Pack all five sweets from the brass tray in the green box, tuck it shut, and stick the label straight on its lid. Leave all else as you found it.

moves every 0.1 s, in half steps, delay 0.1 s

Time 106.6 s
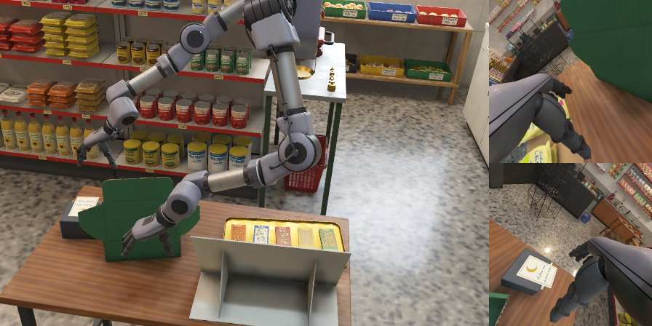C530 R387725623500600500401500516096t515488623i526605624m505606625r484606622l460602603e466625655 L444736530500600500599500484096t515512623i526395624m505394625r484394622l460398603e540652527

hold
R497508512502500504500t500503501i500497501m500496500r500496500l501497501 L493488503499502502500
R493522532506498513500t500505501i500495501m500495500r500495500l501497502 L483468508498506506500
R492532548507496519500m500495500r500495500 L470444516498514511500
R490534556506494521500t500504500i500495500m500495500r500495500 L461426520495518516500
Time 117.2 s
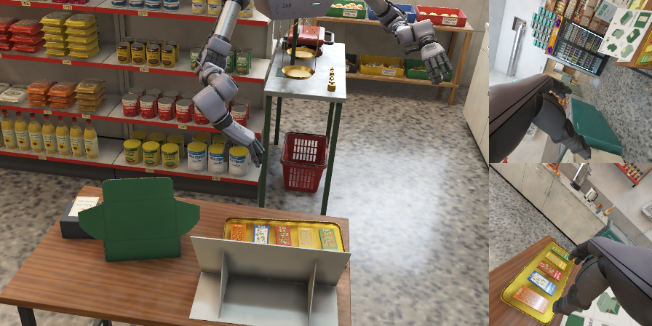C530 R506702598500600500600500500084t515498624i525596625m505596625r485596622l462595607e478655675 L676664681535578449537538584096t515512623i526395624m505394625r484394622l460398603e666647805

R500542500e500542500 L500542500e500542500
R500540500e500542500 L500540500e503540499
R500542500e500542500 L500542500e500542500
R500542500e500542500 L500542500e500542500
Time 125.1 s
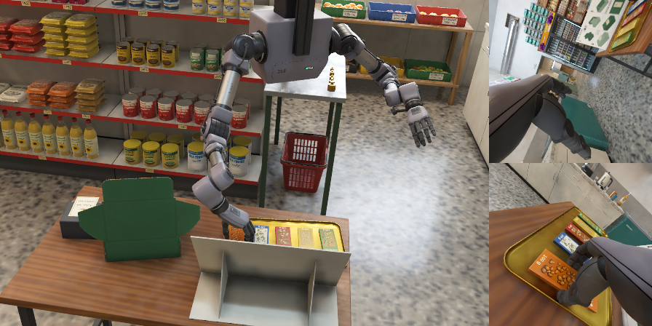C530 R505776597500600500600500502049t515514625i523578625m505577625r486578622l466577609e482719673 L676725680535578449538538584096t515512623i526395624m505394625r484394622l460398603e668708805

R499500502t501513498i500494499m500499499r500499500
R496484502t501519497i499492499m500497499r500498500
R493462503m500496499
R479446503501508498500t501518497i499489499m500494499r500497499l500498500
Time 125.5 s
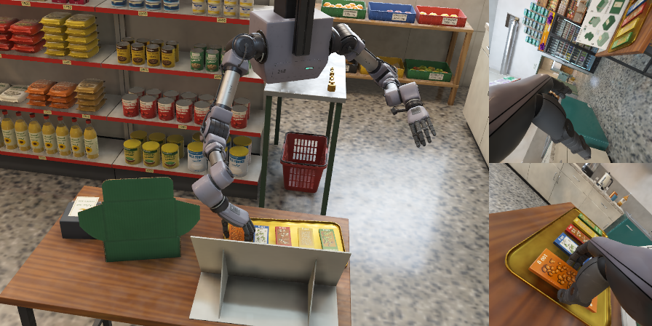C530 R504774597500600500600500502047t515516624i523578625m505579625r486578622l466574609e482719673 L676725681535578449537538584096t515512623i526395624m505394625r484394622l460398603e668708805

R462438506501520498500
R440434515503530499500
R424432521504538501500
R416434521504542501500
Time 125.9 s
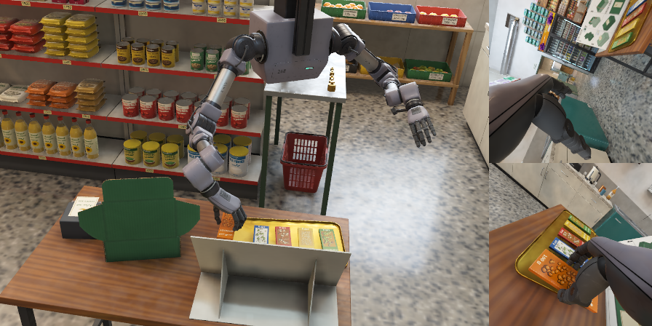C530 R495761600500600501599500487047t515516624i523578626m505578625r486578622l467572609e469717678 L676725681535578449538539584096t515512623i526395624m505394625r484394622l460398603e668708805

R411436518505546503500
R411446511506550506500
R412454502506554506500
R416464493504556505500
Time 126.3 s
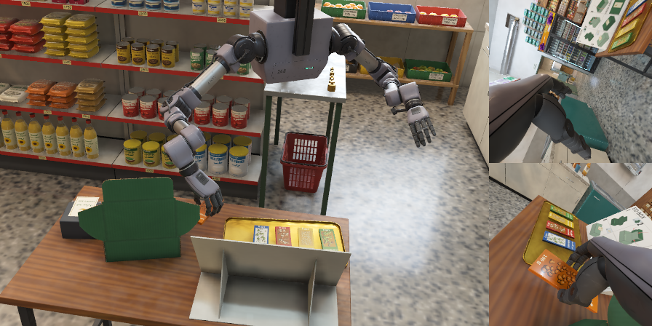C530 R477749603497600505589505454047t515516624i523578626m505578625r486578622l467572609e445705688 L676725681535578449538539584096t515512623i526395624m505394625r484394622l460398603e668708806

R415472484502556504500
R412478478501556503500
R408484473501556503500
R403490469498556503500
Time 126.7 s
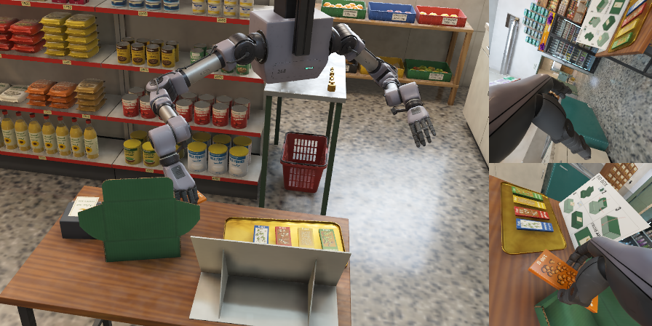C530 R459743600498600508563508423047t515516624i523578626m505578625r486578622l467572609e432688693 L676725681535578449538539584096t515512623i526395624m505394625r484394622l460398603e668708806

R402494467496556502500
R398502462492554502500
R405512459488548499500
R429528465490536501500
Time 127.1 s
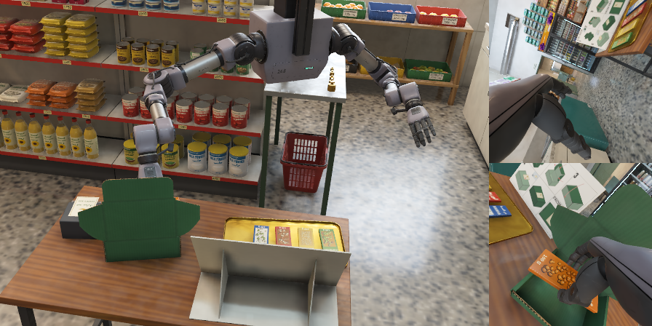C530 R438743592500600505528505404047t515516624i523578626m505578625r486578622l467572609e429683694 L676725681535578449537539584096t515512623i526395624m505394625r484394622l460398603e668708806

R454536475492524502500
R482526488494510501500
R495510497
hold
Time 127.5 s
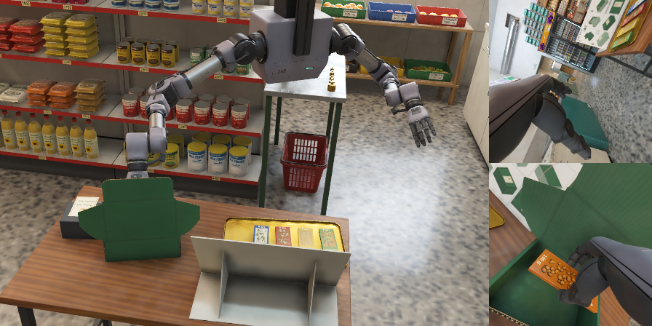C530 R430748588501600500514500401047t515516624i523578626m505578625r486578622l467572609e434691692 L676725681535578449537538584096t515512623i526395624m505394625r484394622l460398603e668708805

R500502500t500518497r500498500
hold
hold
R498526499
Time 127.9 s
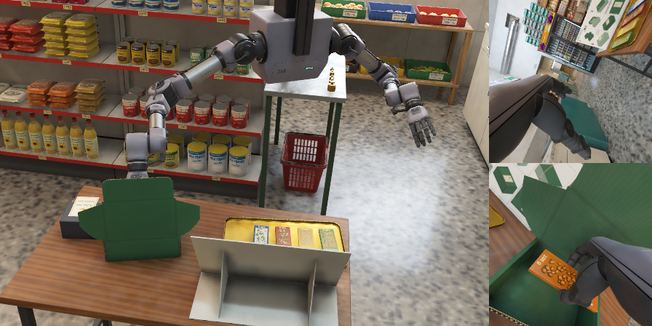C530 R430748588500600500514500401047t514516624i523578626m505578625r486578622l467572609e434692692 L676725681535578449537538584096t515512623i526395624m505394625r484394622l460398603e668708805

R497554501
R497584501
R497596501
R500592500
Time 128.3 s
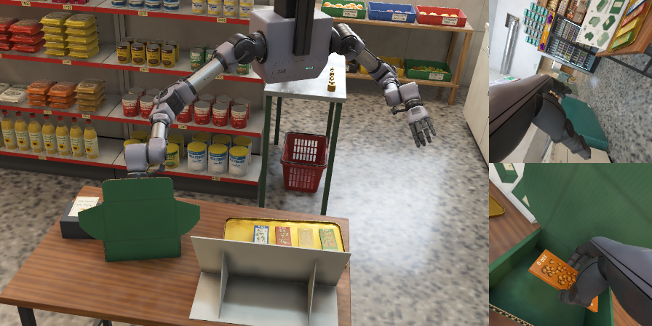C530 R429761588501600500514500401047t514516624i523578626m505578625r486578622l467572609e439699691 L676725681535578449537538584096t515512623i526395624m505394625r484394622l460398603e668708805

R500574500
R500554500
R500530500
R500514500
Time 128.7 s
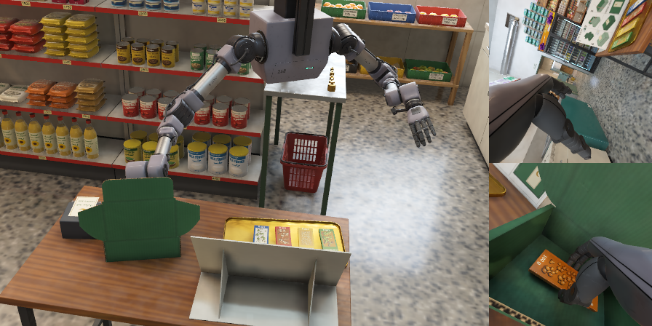C530 R430775588501600500514500401047t514516624i523578626m505578625r486578622l467572609e448708687 L676725681535578449537538584096t515512623i526395624m505394625r484394622l460398603e668708805

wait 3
Rt502518497
R498498499
R497498498
hold
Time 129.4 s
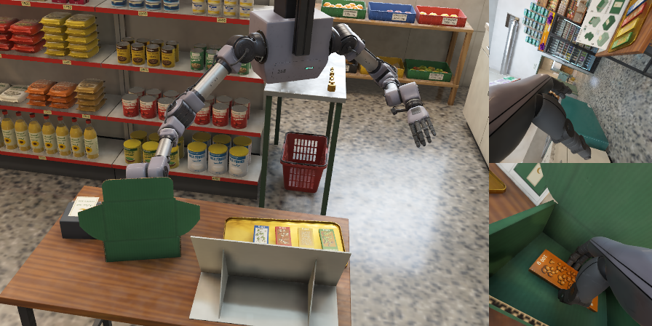C530 R429776588500600500514500401047t514516624i523578626m505578625r486578622l467572609e449708686 L676725681535578449537538584096t515512623i526395624m505394625r484394622l460398603e668708805

hold
hold
Rt502513498i500492499m500496499r500498500
R500498500t501505500i500497500m500499500r500499500
Rt499500500i500501500m500501500r500501500
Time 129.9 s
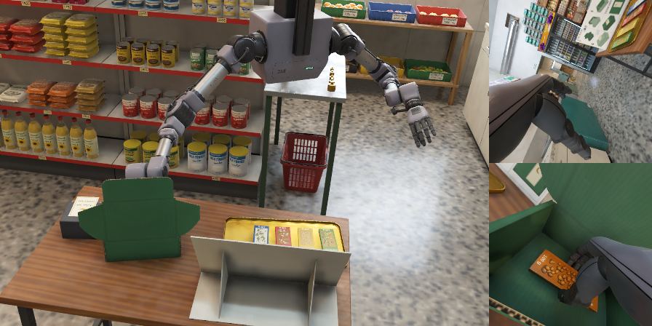C530 R429776588500600500514500401047t515516624i523578626m505578625r486578622l467572609e449708686 L676725681535578449537538584096t515512623i526395624m505394625r484394622l460398603e668708805

R500492500t499500500l500501500
R500476500t499500500i500501500m500501500r500502500l500502500
R500454500t500499500i500501500m500501500
R500430500t501497500i500503500m500503500r500503500l499505500
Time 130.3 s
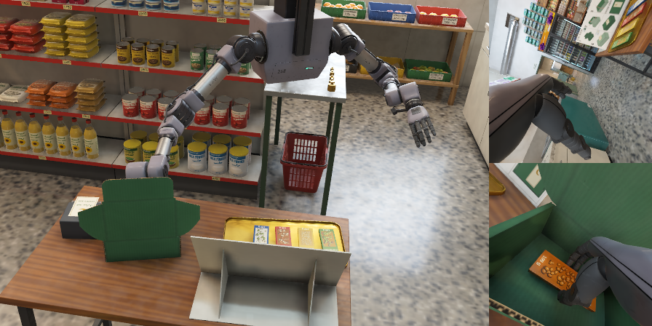C530 R429774588500600500514500401050t514514625i523579626m505580625r486579622l466573609e448707687 L676725681535578449538538584096t515512623i526395624m505394625r484394622l460398603e668708805

R500410500t501494500i501506500m500507500r499506500l498508500
R508400503t501492500i501508500m500509500r499509500l498511501
R522406510503496499500t500490500i501509500m500510500r499510500l498510500
R552434523506484502500t500489500i501510500m500511500r499510500l498509498
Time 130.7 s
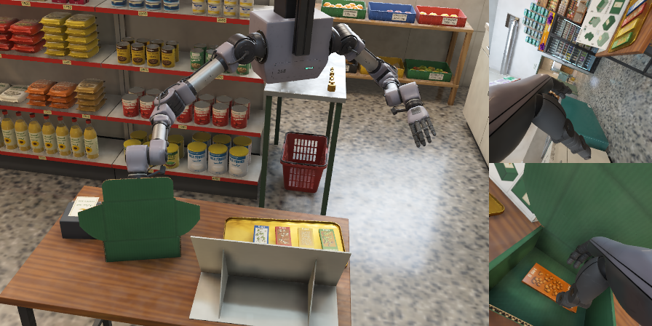C530 R430756588500600500514500401062t515509625i524585626m505586625r486586622l464583610e438698692 L676725680535578449538539584096t515512623i526395624m505394625r484394622l460398603e668708806

R581468534509472501500i501508500m500507500r499507500l498508497
R599492539509466501500
R600502537506464499500l499505498
R601506533504464498500
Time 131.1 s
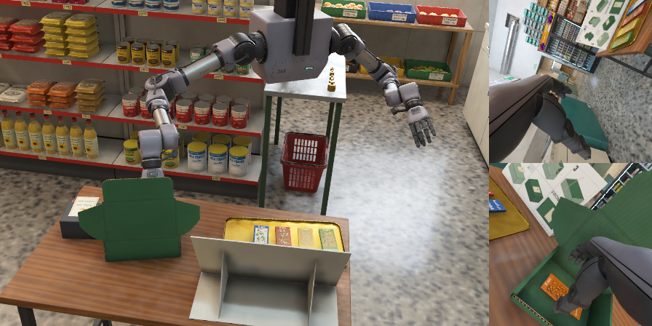C530 R444747594497600504530505405084t515498625i525596626m505596625r485596622l462592608e430687695 L676725681535578449537538584096t515512623i526395624m505394625r484394622l460398603e668708806

R601508528502464497500
R604510523498462496500
R605510519496460495500
R604512513496460495500
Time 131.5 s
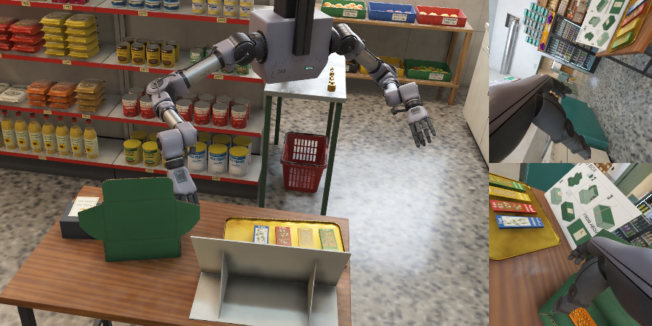C530 R466749600497600504554505416084t515498625i525596626m505596625r485596622l462594607e432693696 L676725681535578449537538584096t515512623i526395624m505394625r484394622l460398603e668708805

R605512507496460495500
R606512503495460497500
R605514497497460498500
R604516492499458497500
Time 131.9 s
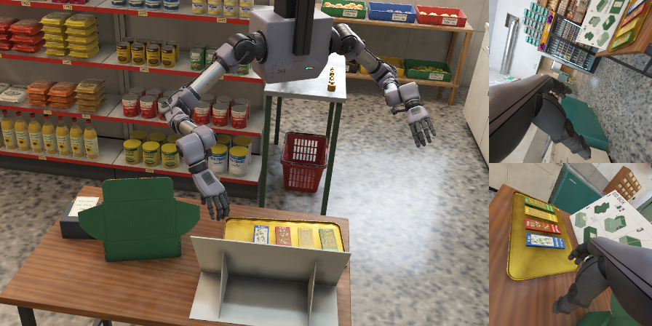C530 R488751602499600500576501435084t515498625i525596626m505596625r485596622l462594607e445710694 L676725681535578449537538584096t515512623i526395624m505394625r484394622l460398603e668708805

R606516488499458497500
R603518486500456500500
R602526484502452501500
R593536482502452501500
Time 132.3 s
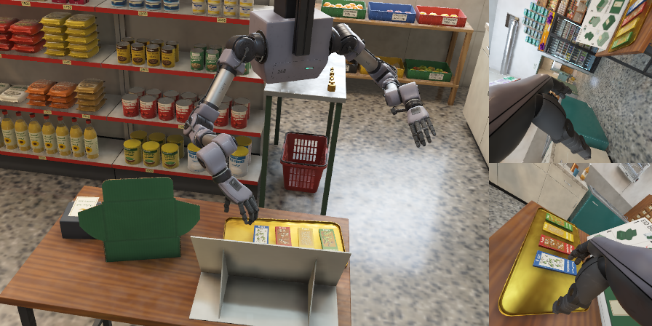C530 R509755600501600500592499462084t515498625i525596626m505596625r485596622l462594607e470723684 L676725681535578449537538584096t515512623i526395624m505394625r484394622l460398603e668708805

R579546485499454502500
R548552493499472502500
R521552497
R504536501500498500500
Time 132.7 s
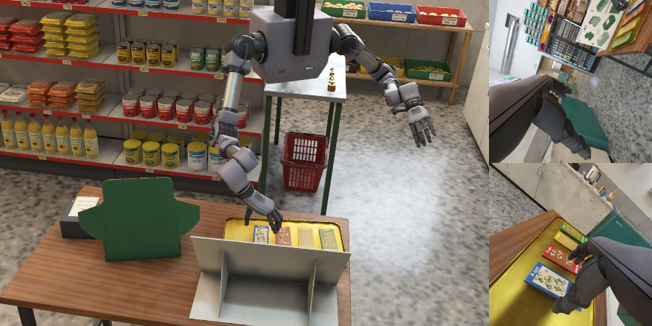C530 R526764597500600500600500491084t515498625i525596626m505596625r485596622l462594607e491723675 L677725680536578449537538584096t515512623i526395624m505394625r484394622l460398603e668708805

hold
hold
hold
R492512497t500501500m500498500r500499500l500498501
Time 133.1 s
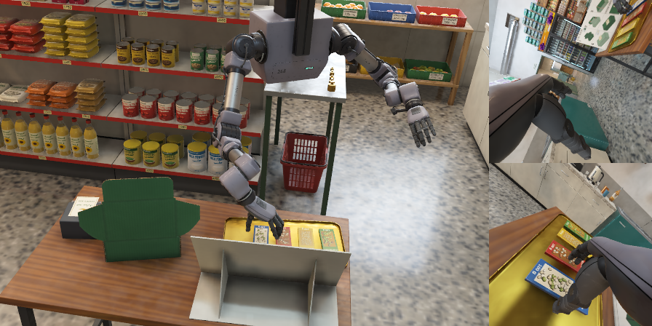C530 R526768597500600500600500492084t515498625i525596626m505596625r485596622l462594607e493724675 L676725680535578449537538584096t515512623i526395624m505394625r484394622l460398603e668708805

R486524496t500504500i500497500m500495500r500496500l501495502
R486528496t500507500i499493500m500492500r501492500l502492502
R492526497t500510500i499491500m500490500r501490500l502491501
R497524498t500510500i499490500m500489500r501490500l502491500
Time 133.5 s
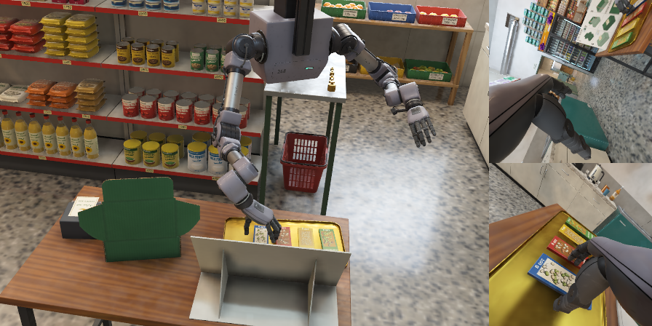C530 R524772597500600500600500492075t515502625i525593626m505591625r485592622l463588609e493723675 L676725681535578449537538584096t515512623i526395624m505394625r484394622l460398603e668708805

R499522502t500510500i499490500m500489500r501490500l502491500
R499514502t500510499i499490499m500493500r501490500l501495500
Rt500509500i499490500m500503500r500495500l501495500
Rt500501500i500499500m500499500l500498500
